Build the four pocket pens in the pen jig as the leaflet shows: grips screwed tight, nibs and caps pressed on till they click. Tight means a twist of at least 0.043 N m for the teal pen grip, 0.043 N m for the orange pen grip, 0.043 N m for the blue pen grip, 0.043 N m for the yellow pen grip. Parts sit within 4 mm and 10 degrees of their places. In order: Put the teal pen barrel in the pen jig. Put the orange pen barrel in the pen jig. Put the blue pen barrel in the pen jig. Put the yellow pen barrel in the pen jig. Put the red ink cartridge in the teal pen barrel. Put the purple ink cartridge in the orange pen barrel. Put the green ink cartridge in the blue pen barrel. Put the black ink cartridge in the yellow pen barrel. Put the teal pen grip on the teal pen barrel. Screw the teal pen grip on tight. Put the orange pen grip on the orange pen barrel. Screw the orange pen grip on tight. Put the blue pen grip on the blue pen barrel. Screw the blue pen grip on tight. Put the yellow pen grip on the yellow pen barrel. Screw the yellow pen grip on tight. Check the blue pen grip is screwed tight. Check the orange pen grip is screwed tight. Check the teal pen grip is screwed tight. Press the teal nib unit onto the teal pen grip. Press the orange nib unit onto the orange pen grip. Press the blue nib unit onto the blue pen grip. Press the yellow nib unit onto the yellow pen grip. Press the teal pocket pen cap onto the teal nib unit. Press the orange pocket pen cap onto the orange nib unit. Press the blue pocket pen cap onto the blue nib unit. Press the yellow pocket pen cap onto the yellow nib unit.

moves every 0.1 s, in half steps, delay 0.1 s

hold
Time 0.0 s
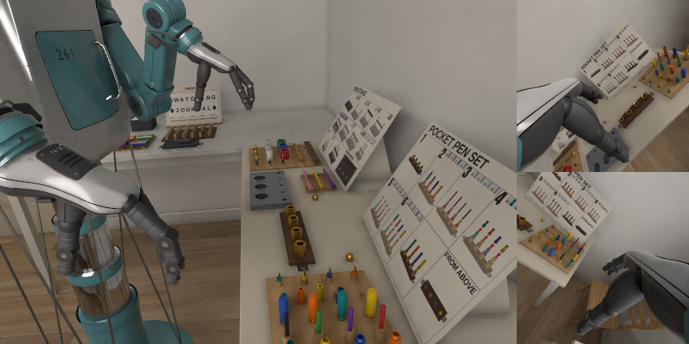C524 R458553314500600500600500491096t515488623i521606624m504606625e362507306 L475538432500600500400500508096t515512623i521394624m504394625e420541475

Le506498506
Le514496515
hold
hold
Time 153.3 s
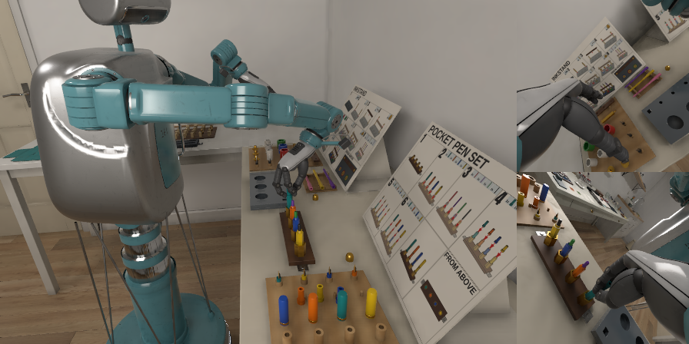C524 R513603445493600496409492459000t511540622i521542620m505563626e488537416 L495566532500600500400500497096t515512623i521394624m504394625e449562585

hold
hold
R494500499t504508497i502507503m501491496
Rt500501500i500501501m500499500e501490498
Rt500499500i500501500m500501500
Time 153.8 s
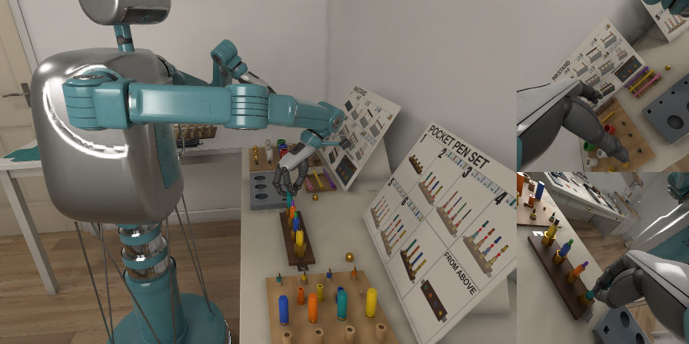C524 R513603445492600496409492460000t511540623i521542620m504562626e488536416 L494566532500600500400500497096t515512623i521394624m504394625e449562586

Rt501499500i500503501m500502500
Rt502499500i501505501m500502500
R496500502t502499500i501506502m500503500
Rt503494500i503519504m500505499
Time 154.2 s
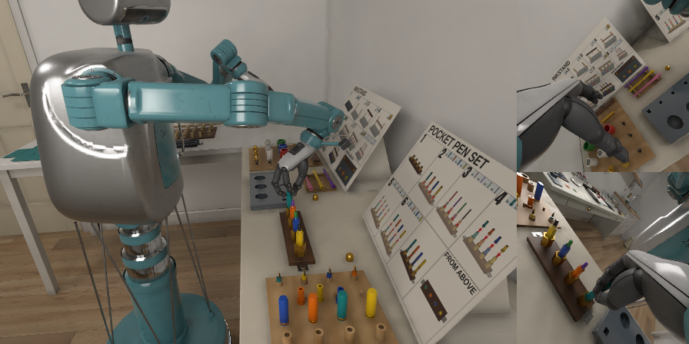C524 R513603444492600496409491460001t509537623i521541619m504565626e488536416 L494566532500600500400500497096t515512623i521394624m504394625e449562585

Rt504493501i503522505m501503499
Rt504493501i503525506m502500500
R495502501t503497501i503528507m502497500
R495486501i503528507
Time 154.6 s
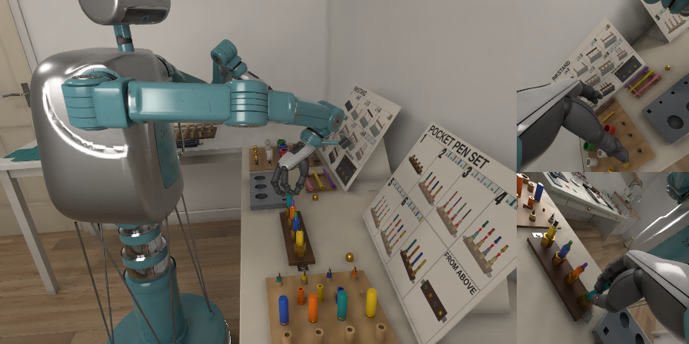C524 R513602445493600496408492461015t514530624i522552619m505567625e488535416 L494566532500600500400500497096t515512623i521394624m504394625e449562586

R498470499i502518504
R501454498501498498500i500497501
R500452496500492500500i499490500
R500458484500480500500i499490499
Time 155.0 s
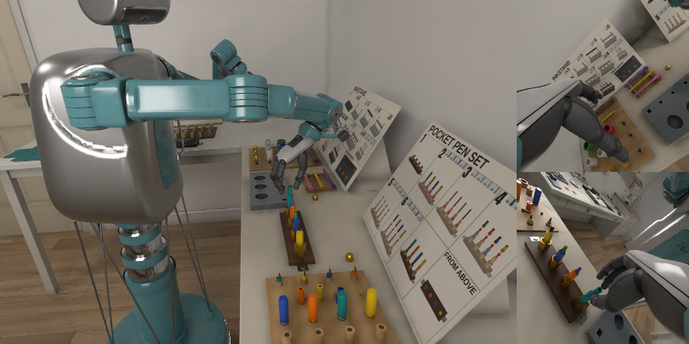C524 R512595445493600496409492459025t515529624i525573626m506565625e489530414 L494566532500600500400500497096t515512623i521394624m504394625e449562586

R501472470502470501500i500495499e500460479
R501484459502466501500
R498488455500464500500i500499500
R498492455500464500500
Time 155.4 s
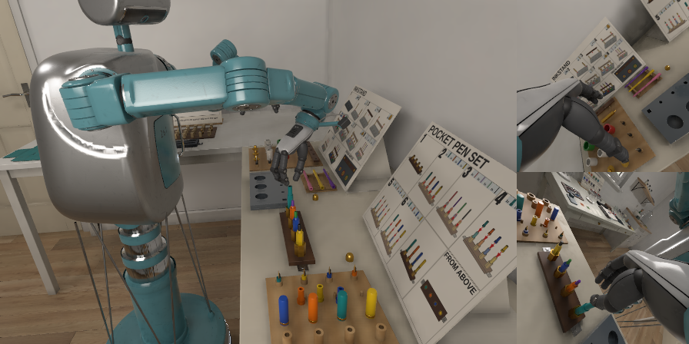C524 R512589438494600496421492440021t515529624i524565625m506565625e489523407 L494566532500600500400500497096t515512623i521394624m504394625e449562586

R498494455499464502500
R498498455499464502500e493470468
R500498456500464500500e493462475
R499498453500464500500
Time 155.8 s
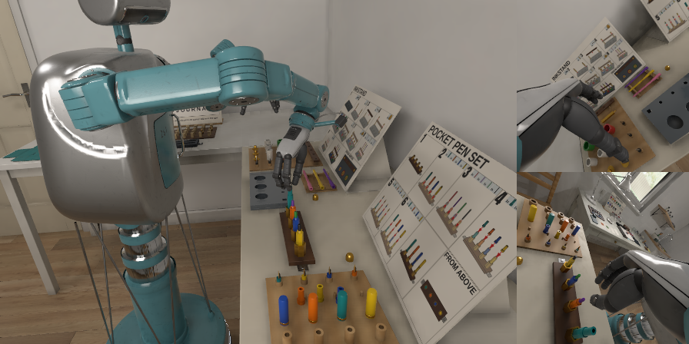C524 R512588428495600494440492420021t515529624i524565625m506565625e488517400 L494566532500600500400500497096t515512623i521394624m504394625e449562586

R499500453500464500500
R498500455500464500500
R498500455500464500500
R499502453498464499500
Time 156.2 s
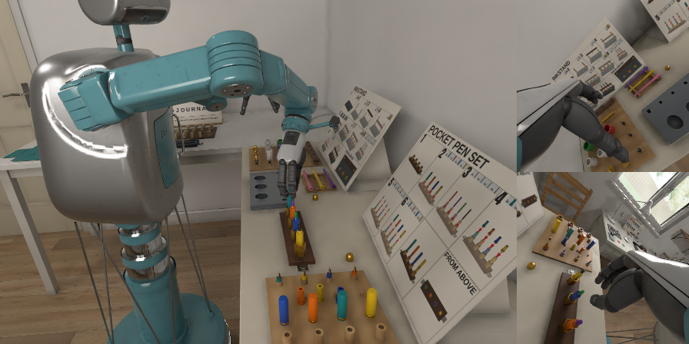C524 R512588418497600493464492407021t515529624i524565625m506565625e485513391 L494566532500600500400500497096t515512623i521394624m504394625e449562586

R499502453498464499500
R498502455500464500500
R498502455500464500500
R499504453500464500500
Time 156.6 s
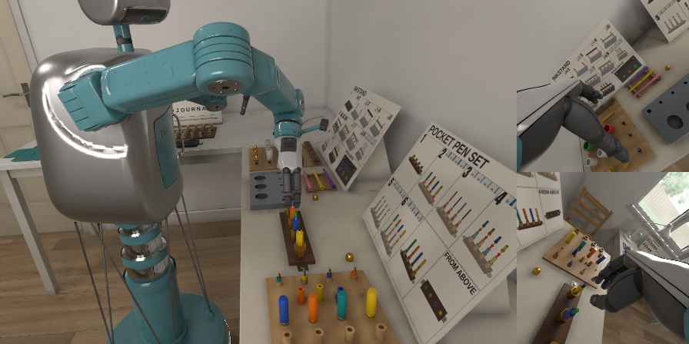C524 R511589408499600492491492401021t515529624i524565625m506565625e481510381 L494566532500600500400500497096t515512623i521394624m504394625e449562586

R498504455500464500500
R498506455500464500500
R498506455500464500500
R498506455500464500500
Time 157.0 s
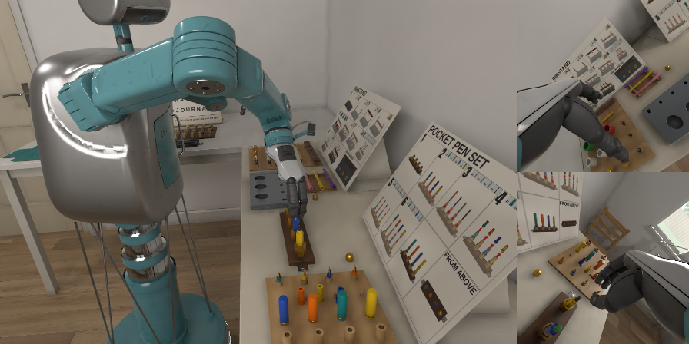C524 R511590398501600492518492402021t515529624i524565625m506565625e475509370 L494566532500600500400500497096t515512623i521394624m504394625e449562586

R499506453500464500500e458512437
R499506453500464500500e452528431
R498508455500466500500e448530433
R498510455500466500500e438536435
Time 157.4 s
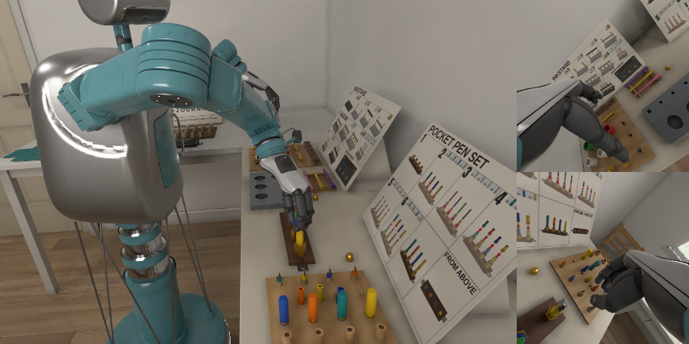C524 R511591388503600493544492411021t515529624i524565625m506565625e464513356 L494566532500600500400500497096t515512623i521394624m504394625e449562586

R498510455500464500500e431536435
R498510455500464500500e429538443
R498512455501464498500e425536450
R497514457501464498500e420538454
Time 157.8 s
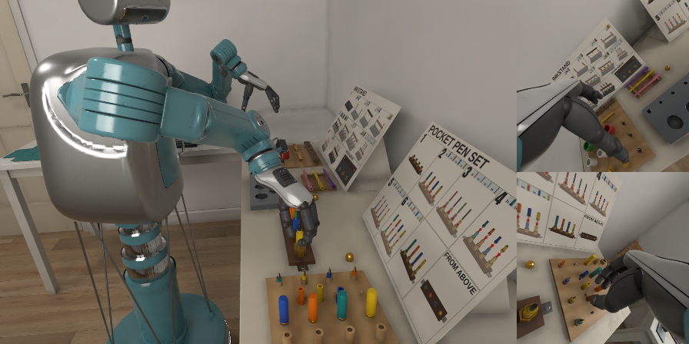C524 R510593378504600494567493426021t515529624i524565625m506565625e449521343 L494566532500600500400500497096t515512623i521394624m504394625e449562586

R499516458498464499500e422540462
R498522460500464500500
R499526465500466500500
R499528478501476498500
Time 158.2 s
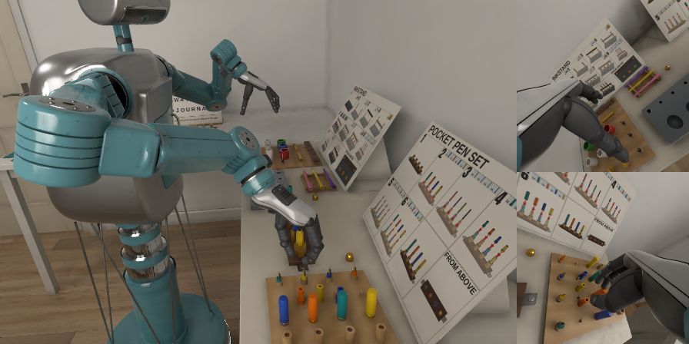C524 R510597369506600496584492446021t515529624i524565625m506565625e434528337 L494566532500600500400500497096t515512623i521394624m504394625e449562586

R501528491501488498500e483516497
R501518498500496500500
hold
hold
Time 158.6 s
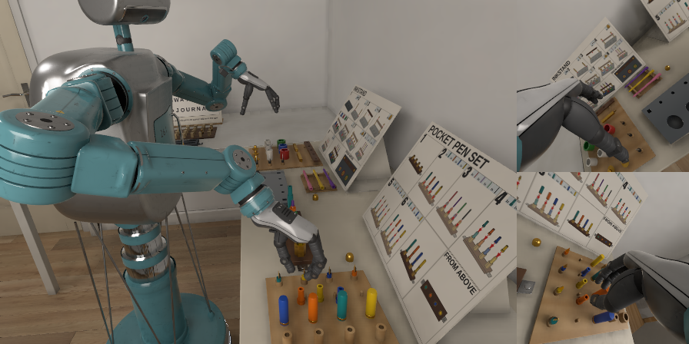C524 R510602367506600496588492454021t515529624i524565625m506565625e432530337 L494566532500600500400500497096t515512623i521394624m504394625e449562586

hold
R500516500
R500532500
R498542499
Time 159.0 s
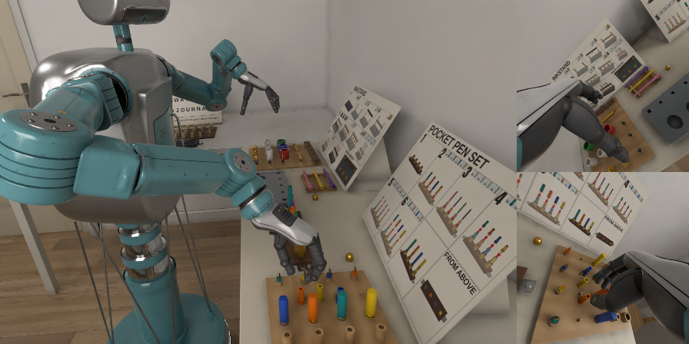C524 R510605367507600496588492454021t515529624i524565625m506565625e433530337 L494566532500600500400500497096t515512623i521394624m504394625e449562586

R498544499t500502500i500497500m500498500
R500540500t500504500i500495500m500496500
R501532498t500504500i500495500m500496500
R500518500t500504500i500495500m500495500
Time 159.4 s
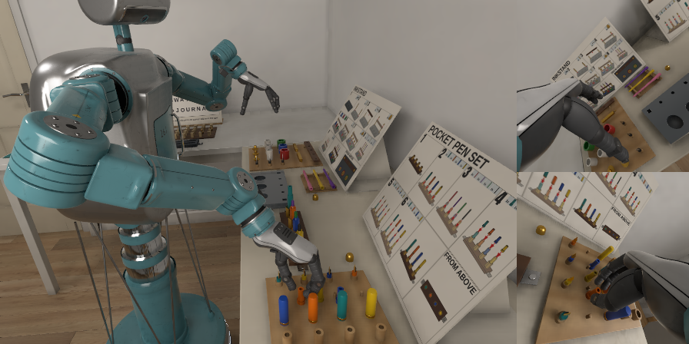C524 R510614367507600496588492454014t515532624i524561625m506562625e437532338 L494566532500600500400500497096t515512623i521394624m504394625e449562586

Rt500504500i500495500m500495500
Rt500504500i500495500m500495500
R500500500t500504500i500494500m500495500
Rt500499500i500494500m500495500
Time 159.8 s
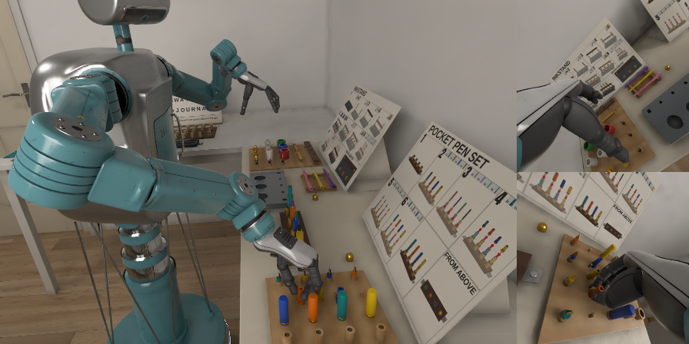C524 R510614367507600496588492454005t515536625i524555626m506556626e437532338 L494566532500600500400500497096t515512623i521394624m504394625e449562586

Rt500503499i499498499m500499499
Rt501508497i499498498m500499498
R500498500t501513496i499498498m500498498
R499484502m500496498
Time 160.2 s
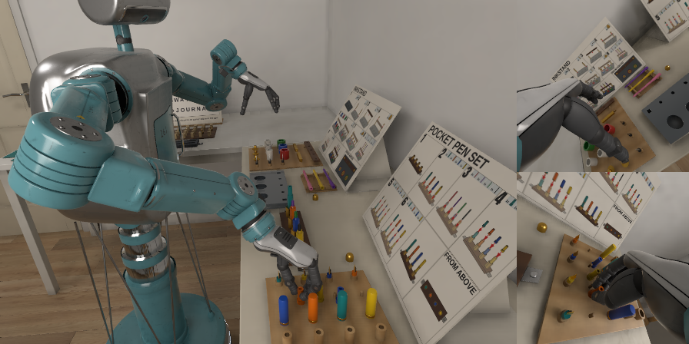C524 R510614367507600496588492454003t515537624i524555625m506556625e437532338 L494566532500600500400500497096t515512623i521394624m504394625e449562586

R500466504t501509497i498495498
R502452517500496500500
R501448531500490500500
R500452539500478500500i499495498
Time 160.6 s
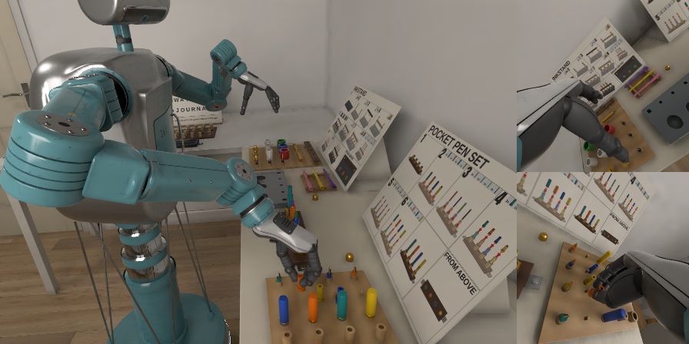C524 R510605371507600496590492457003t515538624i524555625m507556625e434530337 L494566532500600500400500497096t515512623i521394624m504394625e449562586

R500460544500470500500
R503466548500466500500
R503470550500464500500
R501474551500464500500
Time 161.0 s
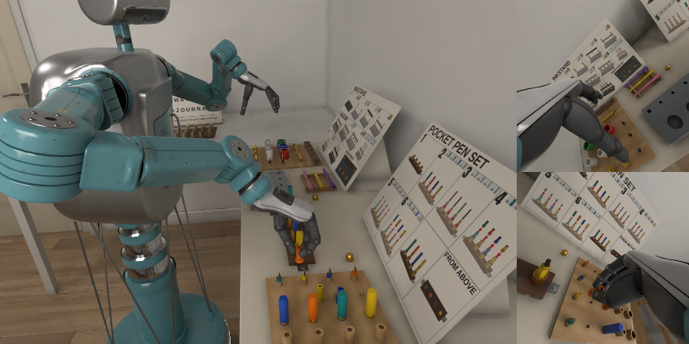C524 R510597381508600498598492480002t515538624i524554625m507556625e433529337 L494566532500600500400500497096t515512623i521394624m504394625e449562586

R502474552502464501500
R502476552502464501500
R501478554500464500500
R501480554501466498500
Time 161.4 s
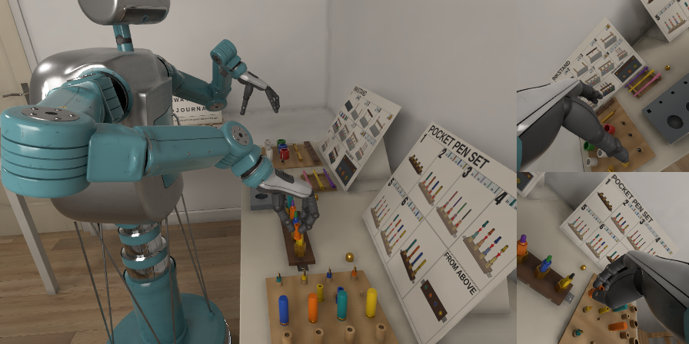C524 R511592393508600500599492507002t515538624i524554625m507556625e435528338 L494566532500600500400500497096t515512623i521394624m504394625e449562586

R501480554503466499500
R502482557502464501500
R502484557500464500500
R502486557500466500500e535484515
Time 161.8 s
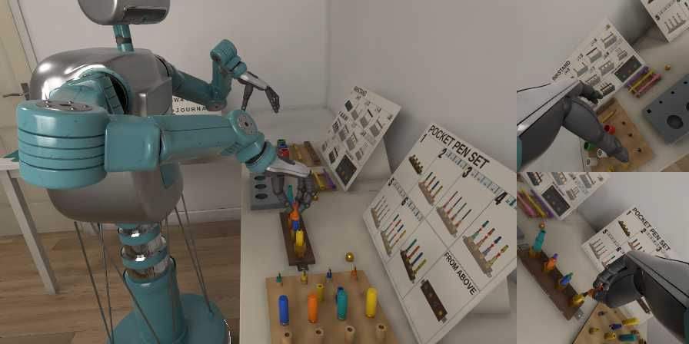C524 R511588405508600502594492533002t515538624i524554625m507556625e441526339 L494566532500600500400500497096t515512623i521394624m504394625e449562586

R502488557500466500500e535482515
R502490557500464500500e537484519
R502492557502464501500e536486518
R502494557502466501500e538486522
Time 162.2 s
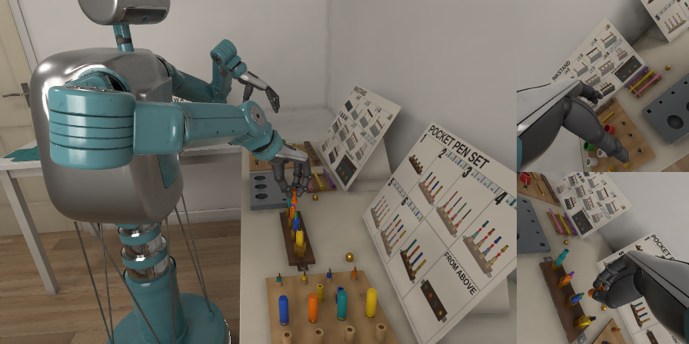C524 R512586418506600504582492557002t515538624i524555625m507556625e449522343 L494566532500600500400500497096t515512623i521394624m504394625e449562585

R502498557500466500500e542484527
R501506554501466498500
R504514546501470498500
R502522529502480501500
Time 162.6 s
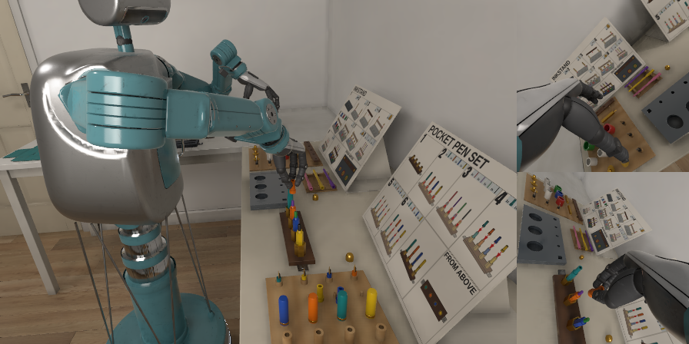C524 R513587429506600506565492575002t515538624i524555625m507556625e458520349 L494566532500600500400500497096t515512623i521394624m504394625e449562585

R498526511502488501500
R499516502
R500506500
hold
